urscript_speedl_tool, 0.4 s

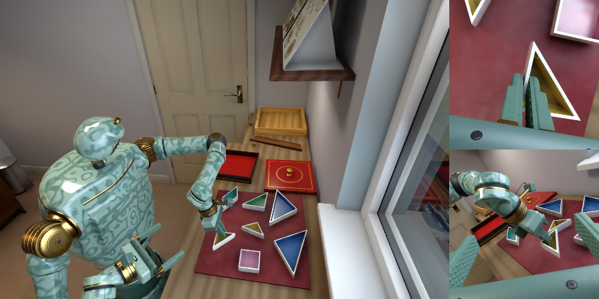R -219 645 482, 71 7 71, 68 20 -70, 110. L -64 817 636, 33 94 -7, -20 -1 -98, 6. Base. Camera 903, -4 56 83, 100 7 0

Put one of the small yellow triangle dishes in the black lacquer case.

speedl(in_tool([0.000, 0.000, 0.000, 0.00, 0.00, 0.00]), a=5) # right
rq_move(0) # right
speedl(in_tool([0.019, -0.223, -0.015, -0.17, 0.01, 0.41]), a=5) # left
rq_move(255) # left
set_base([0.000, 0.000, 0.000])
